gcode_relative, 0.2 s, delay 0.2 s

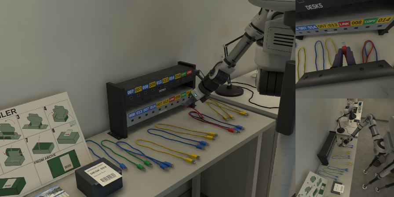R 740 -171 868, 66 13 -74, 19 -98 0, 13. Camera -183 848 1457, 71 -60 -38, -65 -76 -3

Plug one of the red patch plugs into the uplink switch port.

G91 G1 X18.3 Y0.5 Z-3.8 A0.1 B1.3 C-3.5 S0.2
